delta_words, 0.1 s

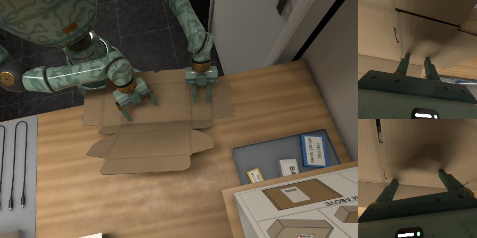R -186 760 307, 20 93 -32, 85 0 53, 105. L 40 757 344, 2 81 -59, 100 0 3, 38. Base. Camera 1578, -6 94 33, 100 6 0

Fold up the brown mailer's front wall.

R left 2 down 5 away 1 ccw 1 tipleft 1 open 1 L left 1 down 12 away 4 ccw 1 open 3 B500500500
